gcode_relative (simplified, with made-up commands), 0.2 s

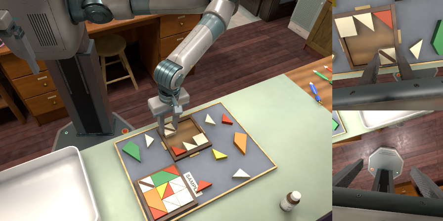R 361 23 319, 0 0 -100, 0 -100 0, 128. L 386 476 49, -1 0 -100, 41 -91 0, 42. Base. Camera 923 447 776, -65 3 -76, 4 100 0

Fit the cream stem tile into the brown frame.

T2 G91 G1 X-1.0 Y-1.7 Z-4.5 A0.0 B0.0 C0.0 S33.8
